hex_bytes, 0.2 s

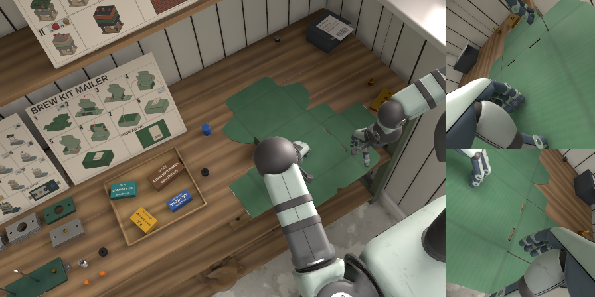R 277 1121 619, 2 97 -26, -23 26 94, 78, tips 13 -6 104, 17 84 105, 4 85 105, -10 85 102. L 99 1165 625, -1 100 1, -54 1 -84, 56, tips 13 -5 104, 17 -72 105, 3 -73 105, -10 -74 102. Base. Camera 2030, -11 85 51, 99 13 0

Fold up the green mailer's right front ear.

7127C37C48648559B00C380180E8017FF7F18008007F48008017EB7FF80C80B8397F381480450B8008008008027F07FF800800800800800800800800800
